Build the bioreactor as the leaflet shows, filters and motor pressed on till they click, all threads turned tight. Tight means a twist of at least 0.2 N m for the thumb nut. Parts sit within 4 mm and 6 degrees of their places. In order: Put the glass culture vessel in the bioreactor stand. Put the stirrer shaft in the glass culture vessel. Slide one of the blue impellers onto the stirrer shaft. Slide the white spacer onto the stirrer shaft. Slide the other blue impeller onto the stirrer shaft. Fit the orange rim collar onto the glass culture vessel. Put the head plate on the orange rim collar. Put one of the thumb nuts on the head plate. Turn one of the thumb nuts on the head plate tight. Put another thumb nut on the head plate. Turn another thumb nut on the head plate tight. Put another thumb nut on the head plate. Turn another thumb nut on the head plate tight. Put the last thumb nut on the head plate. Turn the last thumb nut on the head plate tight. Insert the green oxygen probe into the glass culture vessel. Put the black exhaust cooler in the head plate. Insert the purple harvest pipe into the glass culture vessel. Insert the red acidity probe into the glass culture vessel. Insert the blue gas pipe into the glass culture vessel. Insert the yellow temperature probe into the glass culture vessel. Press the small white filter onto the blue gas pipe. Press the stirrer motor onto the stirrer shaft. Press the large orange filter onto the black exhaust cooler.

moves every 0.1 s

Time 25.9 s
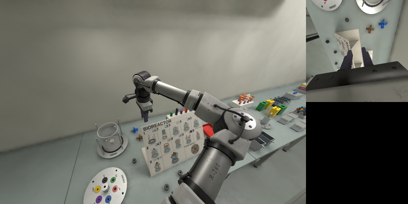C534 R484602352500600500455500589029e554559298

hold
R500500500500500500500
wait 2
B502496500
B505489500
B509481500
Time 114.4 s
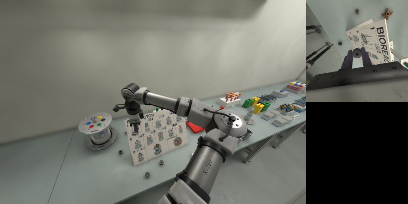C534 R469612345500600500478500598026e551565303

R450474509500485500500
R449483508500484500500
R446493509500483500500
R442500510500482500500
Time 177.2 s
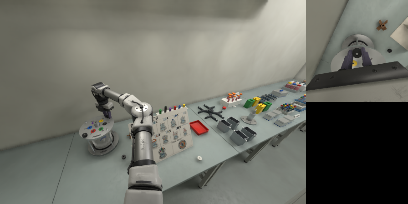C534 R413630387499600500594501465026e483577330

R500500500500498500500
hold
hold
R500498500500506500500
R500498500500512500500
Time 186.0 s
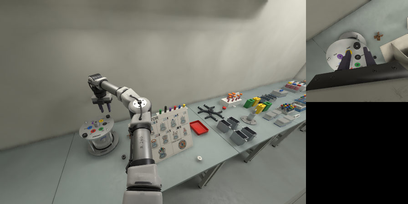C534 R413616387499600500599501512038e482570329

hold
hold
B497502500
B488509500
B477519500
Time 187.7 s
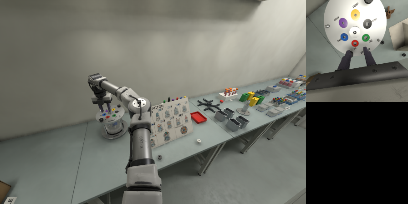C534 R413616387499600500599501512038e481570330

hold
R506501497500499500505
R514502492
R527506485500498500500
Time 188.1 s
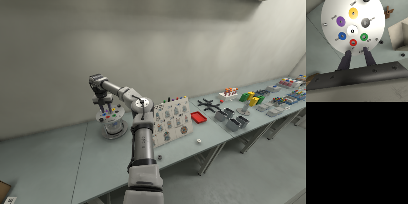C534 R416616386499600500599501513038e486569330

R538511479500497500500
R548514473499496500500
R553515470499495500500
R555515469499495500500
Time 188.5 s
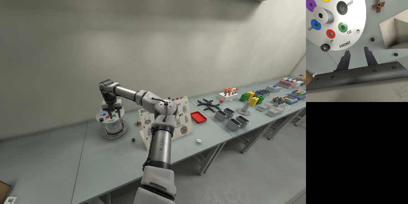C534 R435622375499600501598501518043e511571327

R555515469499496500500
R555516469499496500500
R555516469499495500500
R555515469499495500500
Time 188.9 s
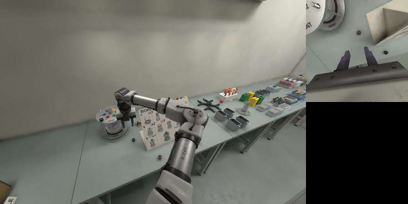C534 R458629362499600501597501525043e536573316

R555516470499495500500e550511464
R552518471499495499500e545514463
R549520472499496499500e540512462
R547525473499496500500
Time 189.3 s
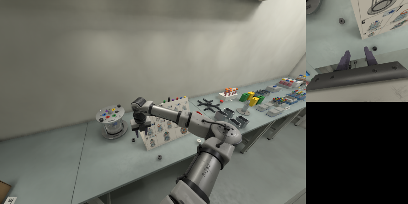C534 R481637350500600500595500531043e556578300

R547530474500496500500
R544532475500496500500
R538531478500497500500
R526533485500498500500
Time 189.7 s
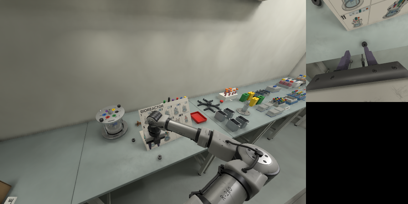C534 R499650339499600500593500536043e569585282

R514533492
R506527497499499499500
R502517499
R500509500
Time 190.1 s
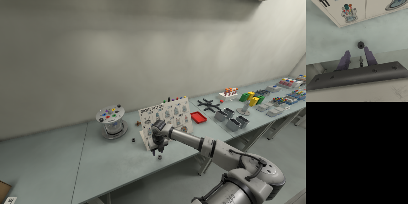C534 R504662337500600500593500538043e571589279

R500504500
hold
hold
hold
R502504501
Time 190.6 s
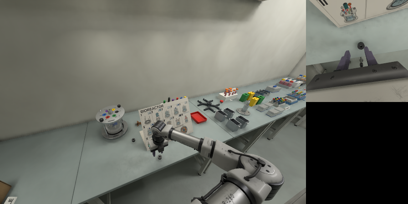C534 R504663337500600500593500538043e570590279

R504508501
R508514501
R510518501e502512492
R508521501
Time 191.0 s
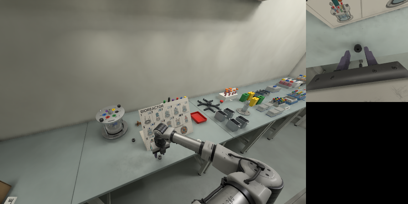C534 R507669337500600500593500538043e571593277

R503521500
R500517500
R500511500
R501505500
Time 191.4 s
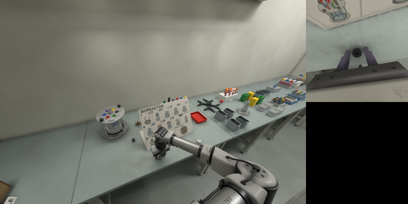C534 R508676337500600500593500538043e571597277

hold
R500500500
R499500500500500501460
R500500500500500501460
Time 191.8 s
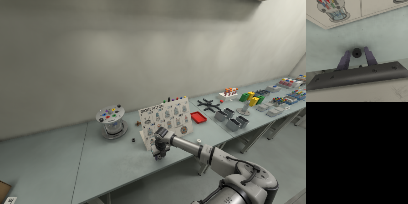C534 R508676337500600500593500538043e571597277

R500500500501500500460
hold
R500500500500500500464
hold
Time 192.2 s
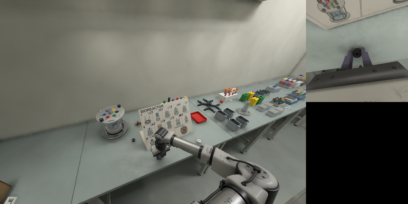C534 R508676337500600500593500538026e571597277

hold
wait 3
R500493500
R499483501
R495470504500498500500
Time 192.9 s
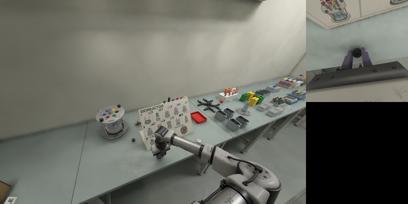C534 R508672338500600500593500538026e571595277

R489459508500496500500
R481451514500494499500
R475448518499492499500
R473450520499492500500e484479529
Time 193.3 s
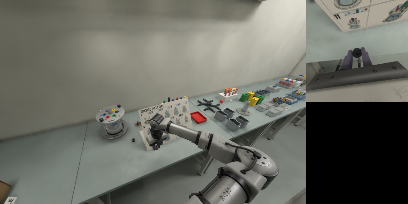C534 R500652343500600500589500546026e567585285

R473454520500492500500
R471457522500490500500
R468459524500489500500
R464459526500489500500
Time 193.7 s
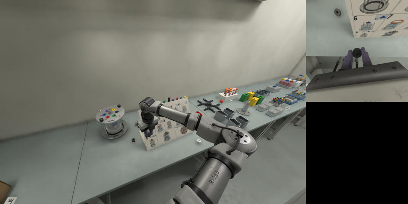C534 R487633352500600500581500558026e558576298

R462459528500489500500
R460464529500488500500
R459471530501487500500
R455476533501485500500
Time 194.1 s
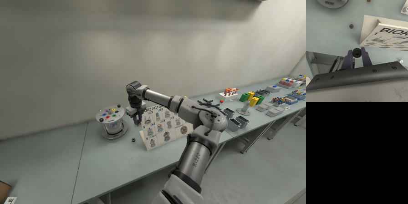C534 R470617365500600500570500572026e542569312

R451479536500485500500
R450482537500485500500
R452485535501485500500
R456495532501486500500
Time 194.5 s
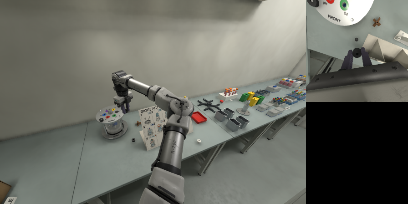C534 R448609380500600499551501586026e517565324

R462508528501488500500
R474524520501491500500
R486533511501495500500
R495529505
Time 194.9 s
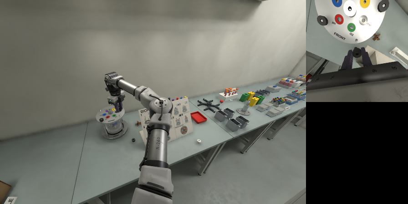C534 R436616388500600499539501592026e502570329

R499519502
R500510500
R501505500
R500502500
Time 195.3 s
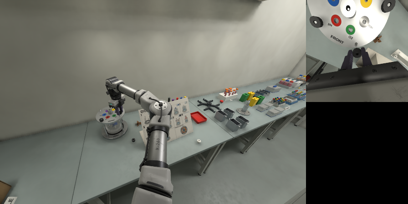C534 R436622389500600500539500592026e502572329

R500501500
hold
hold
R499501500
R498502500
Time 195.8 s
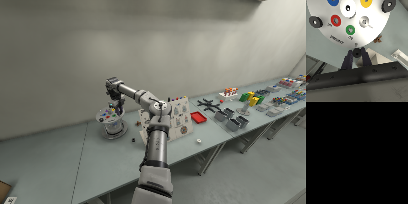C534 R436622389500600500539500592026e502573329

R497503501
R496503502
R496503502
R497503502
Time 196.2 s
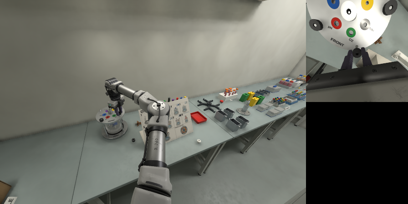C534 R434624390500600500539500592026e500573329

R497504501
R497504501
R497505501
R499505500
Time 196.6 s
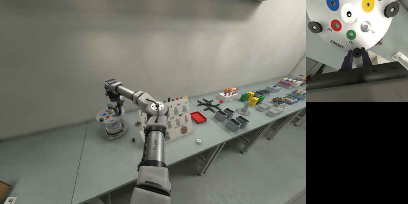C534 R433626390500600500539500592026e499574330

R500505500
R500505500
R500505500
R500506500
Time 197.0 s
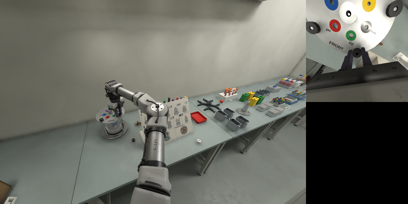C534 R433628390500600500539500592026e499575330

R500505500
R500505500
R500506500
R500508500
R500500501
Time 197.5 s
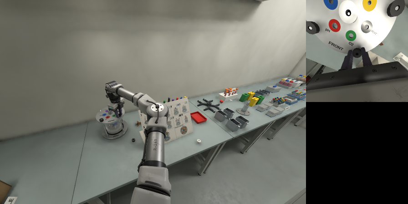C534 R433629390500600500539500592026e499576330

R500499501
hold
hold
hold
hold
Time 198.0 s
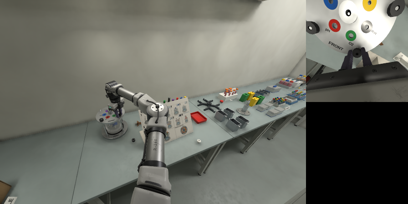C534 R433629390500600500539500592026e499576330

R500498501501507500505
R500498501501518500500
R500498501501534500500
R500498501501547500500
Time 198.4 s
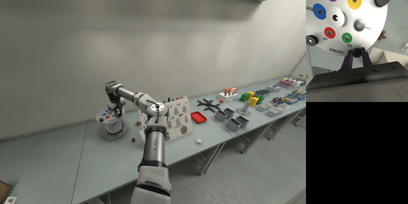C534 R433629390500600500569501572026e500575330

R500498501501554500500
R500498501501555499500
R500498500501555499500
R499498500501555499500
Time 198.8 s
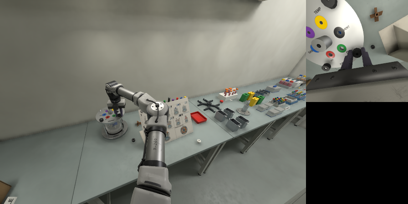C534 R433629390500600500600500499026e500574329

R499498500501555499500
R499498500501555500500
R499498500501555500500
R499498500500555500500
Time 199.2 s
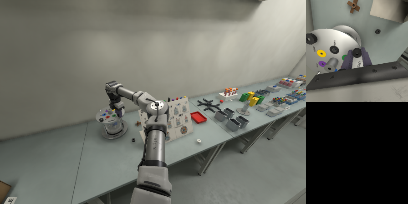C534 R433629390500600500568500426026e500573329

R499498500500555500500
R499498501501555499500
R499498501501555499500
R498498501501553500510
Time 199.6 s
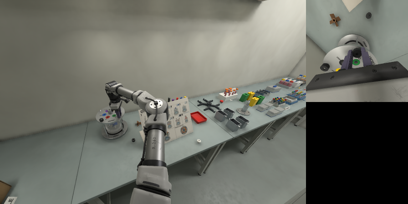C534 R433629390500600500493500400026e499571329

R498498501501541500509
R498498501501524500500
R498498501500504501500
R499499501500487501500
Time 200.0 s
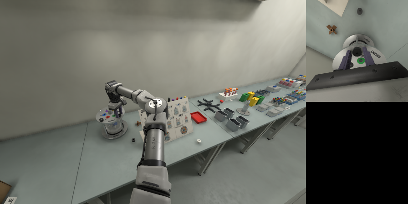C534 R433628390499600499468499405035e499570329

R500501500500467500500
R500500500500452500500
R500500500500445500500
R500500500500444500500
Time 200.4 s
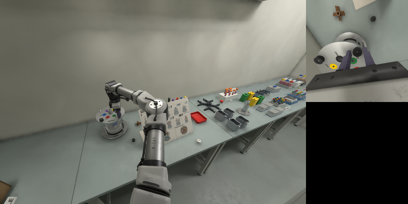C534 R433628390500600500537500407035e499571329

R500500500500443500500
R500500500500443500500
R501500500499444500500
R500500500499444500500e501508501
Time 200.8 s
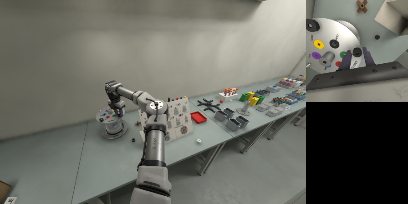C534 R433628390500600500594500465035e499572329

R500500500500444501500
R500500500500444501500
R500500500499444500500
R499500500499443500500
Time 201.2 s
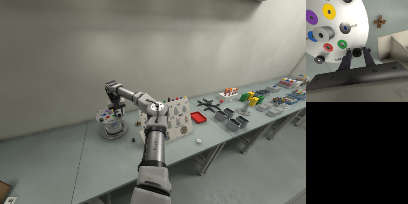C534 R433628390500600500589500546035e499575330

R500500500500443500500
R500500500500444501500
R500500500500444501500
R500500500500444500500
